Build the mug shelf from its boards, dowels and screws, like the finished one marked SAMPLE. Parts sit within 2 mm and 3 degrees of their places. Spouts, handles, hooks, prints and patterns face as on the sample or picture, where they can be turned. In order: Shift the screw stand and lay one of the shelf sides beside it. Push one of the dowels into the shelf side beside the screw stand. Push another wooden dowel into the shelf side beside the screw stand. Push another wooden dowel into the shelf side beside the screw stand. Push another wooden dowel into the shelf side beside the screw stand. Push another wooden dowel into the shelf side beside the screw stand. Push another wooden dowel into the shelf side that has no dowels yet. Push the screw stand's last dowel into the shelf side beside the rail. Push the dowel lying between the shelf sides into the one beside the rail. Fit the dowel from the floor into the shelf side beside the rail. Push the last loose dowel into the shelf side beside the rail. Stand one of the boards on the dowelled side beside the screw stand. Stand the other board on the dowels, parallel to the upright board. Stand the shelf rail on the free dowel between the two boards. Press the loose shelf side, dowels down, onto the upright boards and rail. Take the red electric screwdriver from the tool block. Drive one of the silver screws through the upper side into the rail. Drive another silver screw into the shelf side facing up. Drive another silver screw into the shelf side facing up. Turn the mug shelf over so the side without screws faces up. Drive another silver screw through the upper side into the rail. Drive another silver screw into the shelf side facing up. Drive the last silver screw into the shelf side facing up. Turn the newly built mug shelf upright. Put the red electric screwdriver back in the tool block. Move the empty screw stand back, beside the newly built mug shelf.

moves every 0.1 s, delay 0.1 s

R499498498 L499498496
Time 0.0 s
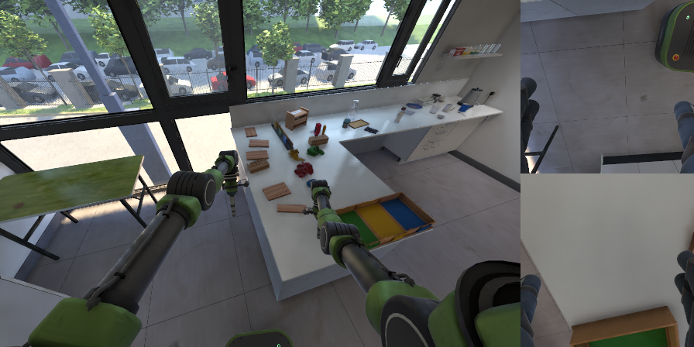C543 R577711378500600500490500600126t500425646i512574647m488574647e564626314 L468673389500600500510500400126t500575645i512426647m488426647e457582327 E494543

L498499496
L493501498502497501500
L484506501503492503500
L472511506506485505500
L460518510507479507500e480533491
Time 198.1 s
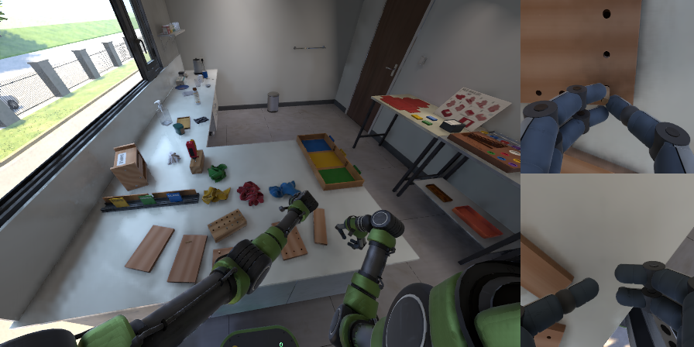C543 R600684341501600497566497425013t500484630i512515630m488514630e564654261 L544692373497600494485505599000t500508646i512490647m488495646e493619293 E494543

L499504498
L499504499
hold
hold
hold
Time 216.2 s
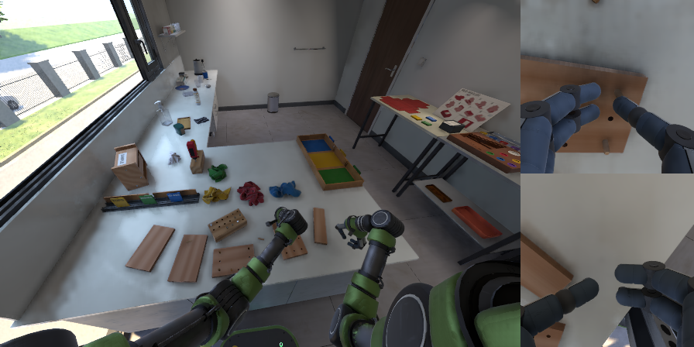C543 R600684342501600497566497425013t500484630i512515630m488514630e565654262 L527693364495599515466485593012t500514645i512485647m488486647e478641275 E494543

R488500501501495500500 L481477493497499499500t500504503
R475499501502489500500 L464471488497498498500t500501500
R460498501503482499500 L447474481497496498500t500498498
R446498503504476499500 L436482477496496498500t500497497
R436500505504471499500 L431487475496495499500
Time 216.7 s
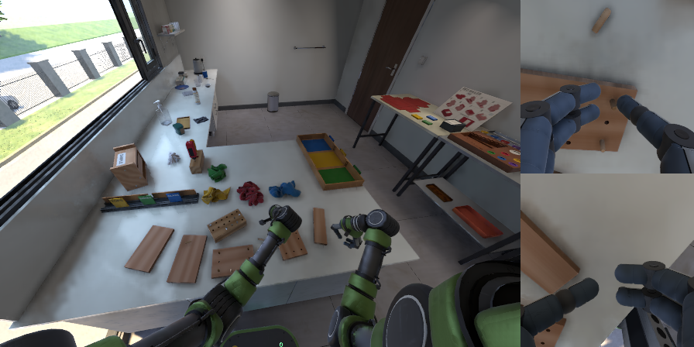C543 R594684342502600499573498432013t500484630i512515630m488514630e562654260 L517685360497599511464489593015t500518648i512485647m488486647e471645270 E494543

R430500506504468500500 L431489476496495499500
R428501506504466500500 L431489476496495499500
R427501506505465500500 L431489476496495499500
R427501506505465500500 L431489476496495499500
R427500506505465500500 L432490476496495499500
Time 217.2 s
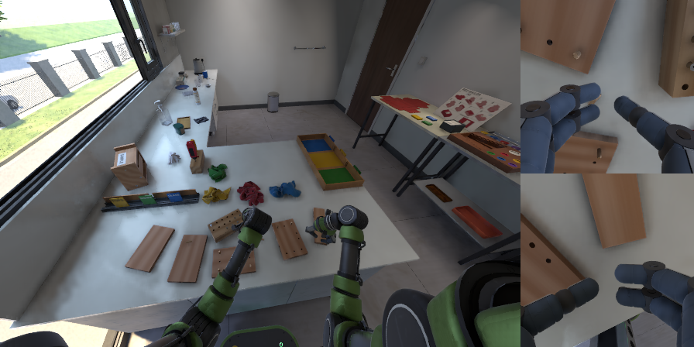C543 R566684345502600506595499470013t500484630i512515630m488514630e558655257 L489681350498600505458494590013t500515645i512485647m488486647e458652259 E494543

R427500506504466500500 L434490477497495499500
R428501507504466500500 L442491479497496499500
R431503507504467500500 L454493484498497499500
R436506506503469500500 L470495489498498500500
R444510505502472500500
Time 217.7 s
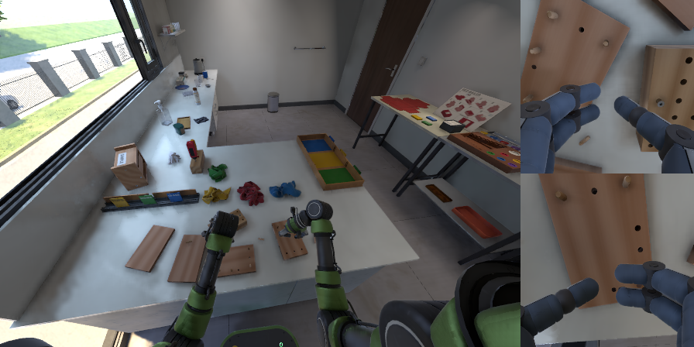C543 R536685348499599512598499519013t500484630i512515630m488514630e555654262 L464677342501600501452500588013t500515645i512485647m488486647e449654249 E494543

R452515504500475499500
R460517504499478499500
R465519503498480499500
R467520503498481499500
R470519502498482498500
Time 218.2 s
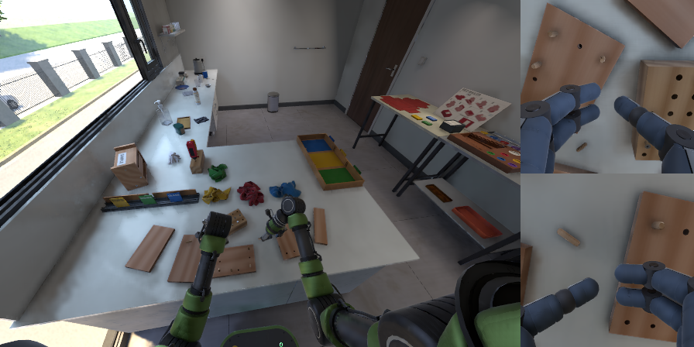C543 R516691351496599512585497553013t500484630i512515630m488514630e551652270 L460676340500600500451500587013t500515645i512485647m488486647e449654248 E494543

R474517502499485498500
R481512501499489499500
R490506500500494500500
hold
R500500499
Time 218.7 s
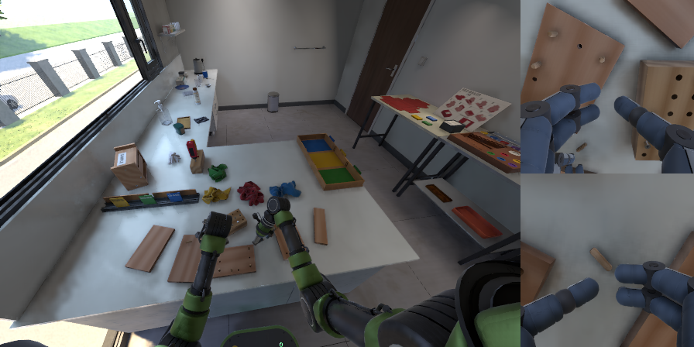C543 R506697352496600509572497569013t500484630i512515630m488514630e547650277 L460676340500600500451500587013t500515645i512485647m488486647e449654248 E494543

hold
hold
hold
hold
R501499500 L500500499
hold
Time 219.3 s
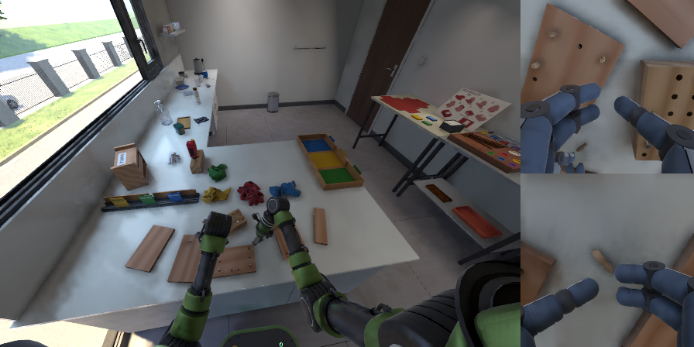C543 R506698352496600509572497569013t500484630i512515630m488514630e547650277 L460676340500600500451500587013t500515645i512485647m488486647e449654248 E494543

hold
hold
hold
R500504499499498499500
R500509499497497498500
R500513499496495498500
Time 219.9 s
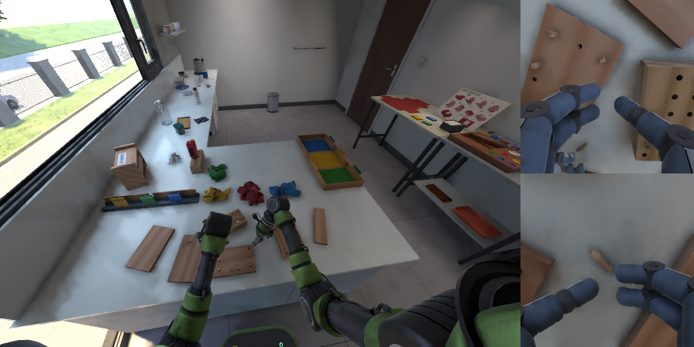C543 R506698352497600508571497570013t500484630i512515630m488514630e547650277 L460676340500600500451500587013t500515645i512485647m488486647e449654248 E494543

R500513500495495498500
R500512499495495498500
R500510499495496498500
hold
hold
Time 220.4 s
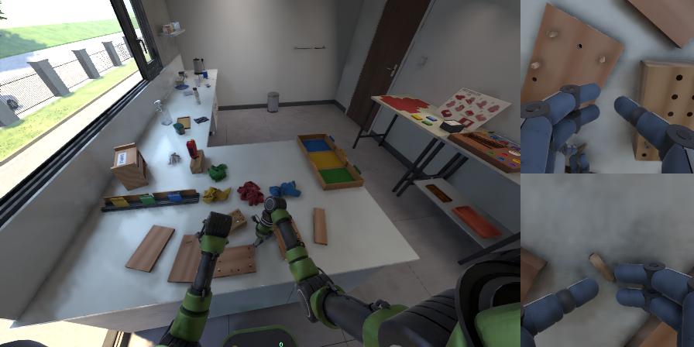C543 R506704352499600501567500575013t500484630i512515630m488514630e545648281 L460676340500600500451500587013t500515645i512485647m488486647e449654248 E494543

hold
hold
hold
R500500499
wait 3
R500500500
hold
